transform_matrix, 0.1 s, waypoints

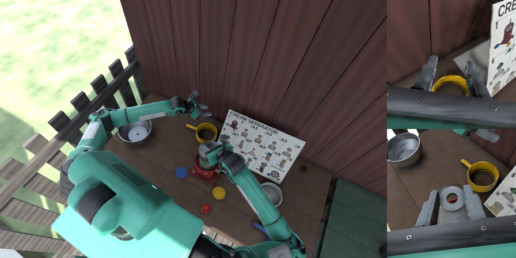R 502 2 323, 41 71 -58, 87 -50 0, 37. L 737 134 230, 62 -54 -57, -66 -75 0, 43. Base. Camera 66 -189 1227, 45 28 -85, 51 -86 -2
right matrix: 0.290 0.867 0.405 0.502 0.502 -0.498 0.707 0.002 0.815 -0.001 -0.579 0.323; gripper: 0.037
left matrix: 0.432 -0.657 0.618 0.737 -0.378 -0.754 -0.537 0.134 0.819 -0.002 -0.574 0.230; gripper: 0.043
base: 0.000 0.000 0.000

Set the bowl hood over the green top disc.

right matrix: 0.292 0.865 0.407 0.503 0.501 -0.501 0.705 0.001 0.815 -0.002 -0.580 0.303; gripper: 0.000
left matrix: 0.430 -0.664 0.612 0.737 -0.389 -0.748 -0.537 0.134 0.814 -0.007 -0.580 0.230
base: 0.000 0.000 -0.001
